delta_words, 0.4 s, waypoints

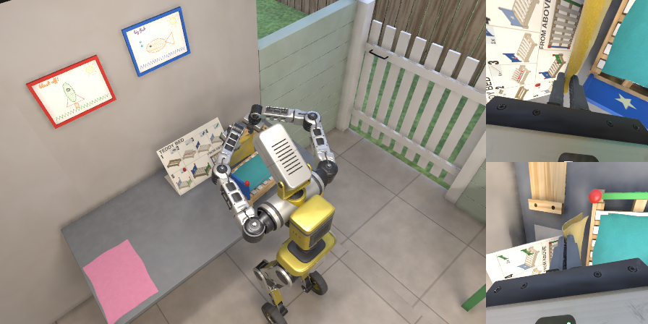R -57 1363 1440, -20 94 29, 80 32 -51, 2. L -199 1364 1302, -39 90 21, 62 42 -66, 11. Base. Camera 1606, -6 75 66, 100 7 0

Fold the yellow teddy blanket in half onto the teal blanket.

R right 19 down 11 near 20 tipaway 1 tipleft 1 open 1 L right 19 down 10 near 22 tipaway 1 tipleft 1 close 3 B500500500
